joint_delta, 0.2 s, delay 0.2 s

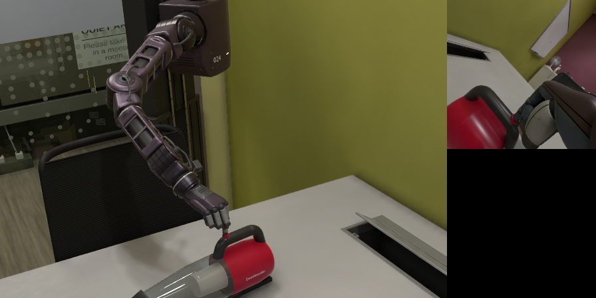R joints 13 78 -32 59 -48 23 133, 459 -597 162, 27 2 -96, 95 -18 26, 0, tips 18 37 67, 14 40 105, 5 36 63, -8 34 56, -19 33 50. Torso joints 705. Camera 1117 -1641 895, -48 78 -40, 86 50 -6

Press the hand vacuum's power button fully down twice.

R521453508442494524455500t500500500i500500500m500500500r500500500l500500500
